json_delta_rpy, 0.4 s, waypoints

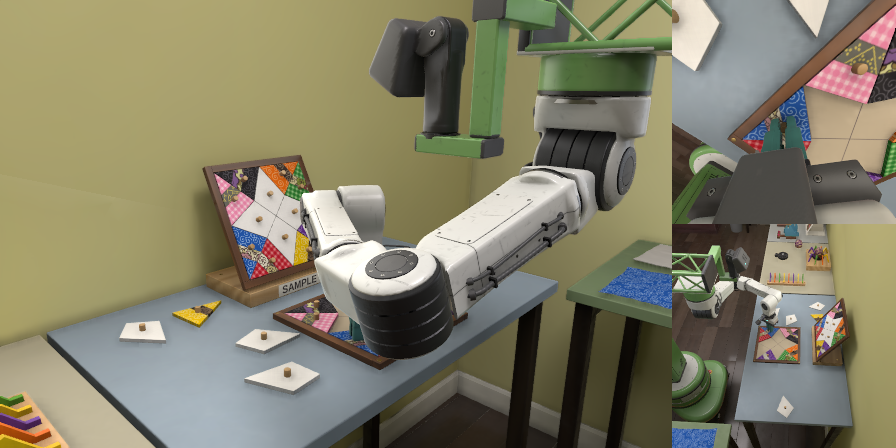R 626 136 868, 0 0 -100, 84 -54 0, 10. Base. Camera 70 769 1290, 67 -69 -26, -72 -70 0

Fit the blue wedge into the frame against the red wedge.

{"arm": {"position": {"x": 0.1, "y": 0.1, "z": -0.3}, "rotation": {"roll": 0.0, "pitch": 0.0, "yaw": 0.3}, "grip": 0.26}, "base": {"forward": 0.1, "left": 0.0, "turn_left": 0.0}}
